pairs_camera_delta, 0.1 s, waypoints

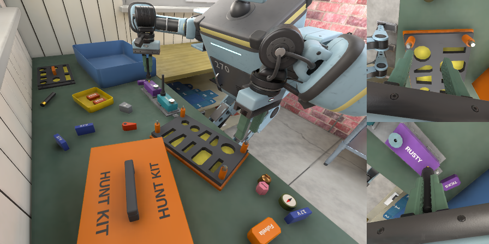R -163 -246 791, -7 78 62, -100 -2 -8, 10. L 167 23 446, -6 78 62, -83 30 -47, 45. Base. Camera 419, 7 -78 -62

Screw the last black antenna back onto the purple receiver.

R: position x=-1 y=+15 z=+12 rotation rx=+0.0 ry=-0.1 rz=+0.0 grip=-10 | L: position x=+0 y=-1 z=+0 rotation rx=+0.5 ry=-0.3 rz=+0.3 | base forward=+0 left=+0 turn_left=+0.0
